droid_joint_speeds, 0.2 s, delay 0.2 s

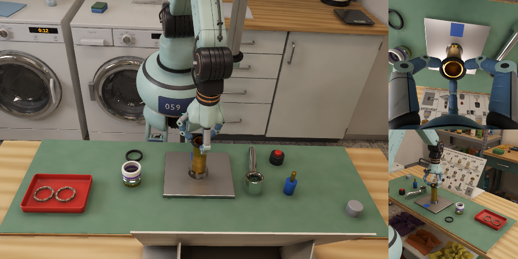R joints -9 22 106 -4 50 -54, 435 64 142, -8 -4 -100, 40 91 -7, 48, tips 0 -33 136, 27 15 132, -27 15 132. Torso joints 280. Base. Camera 1175 -7 764, -79 5 -62, 3 100 5

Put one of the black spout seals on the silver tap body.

[0.00, 0.10, 0.03, -0.01, -0.13, -0.60, 0.77, 0.000, 0.000, 0.000, 0.000, 0.000, 0.000, 0.000, 0.000, 0.000, 0.000, 0.000, 0.000, 0.00]
